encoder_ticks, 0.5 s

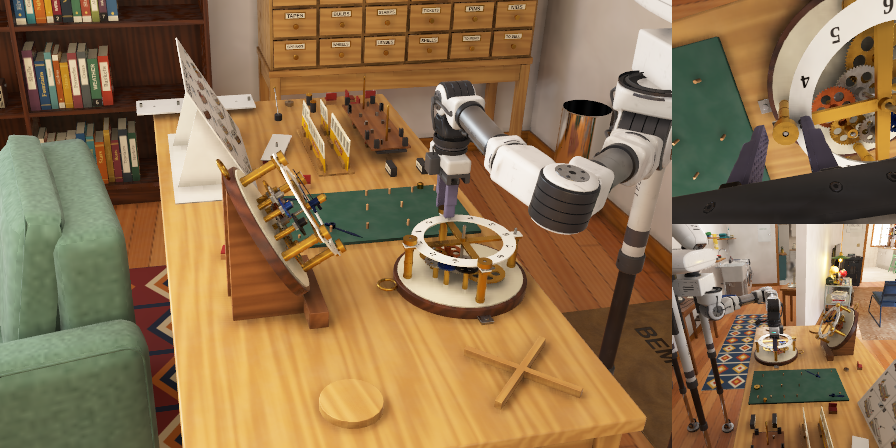R joints -49 91 82 132 84 96 93, 576 -102 110, 0 1 -100, -6 100 1, 36. Torso joints 604. Base. Camera 1021 1296 848, -14 -87 -48, -99 15 2
1490,3086,2980,3555,3001,3135,3105,36,604,0,0,2048

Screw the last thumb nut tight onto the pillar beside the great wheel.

1494,3110,2933,3544,2952,3156,3106,36,604,0,0,2048
